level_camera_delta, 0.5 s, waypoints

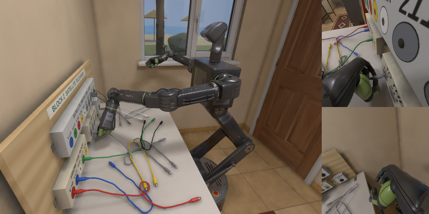R -85 314 1340, -38 57 -72, -88 0 47, 9, tips 18 29 106, 18 64 108, 6 43 75, -10 40 66, -21 39 59. L -311 512 685, -51 86 4, -26 -19 95, 1, tips 17 -35 105, 18 -57 107, 7 -45 62, -10 -43 55, -22 -42 51. Base. Camera 574, 1 45 89, 100 -3 0

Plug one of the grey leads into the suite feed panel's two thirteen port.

R499500500500500500501t500499500i500500500m500500500r500500499l500500500 L499499499500500500499t503483492i504517490m500500500r500500500l501501501 B500500500
